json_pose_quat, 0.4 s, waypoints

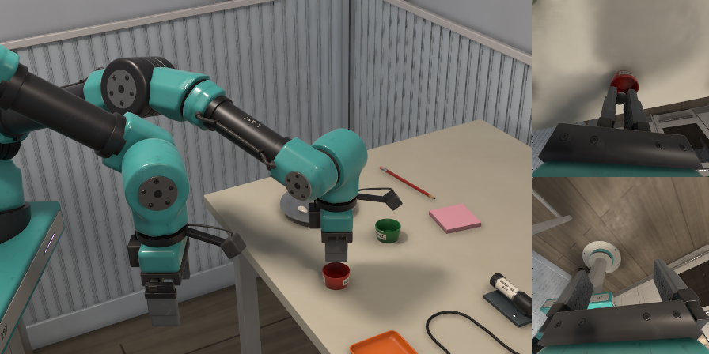R 523 -365 1031, 0 0 -100, 0 -100 0, 94. L 767 -105 916, -1 0 -100, -1 -100 0, 15. Camera 727 -1210 1701, -6 87 -49, 100 4 -5
{"right": {"position": [0.523, -0.365, 1.031], "rotation": [0.000, -1.000, 0.000, 0.000], "gripper": 0.094}, "left": {"position": [0.767, -0.105, 0.916], "rotation": [0.002, -1.000, 0.004, 0.003], "gripper": 0.015}}

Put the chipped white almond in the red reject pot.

{"left": {"position": [0.765, -0.111, 0.896], "gripper": 0.012}}
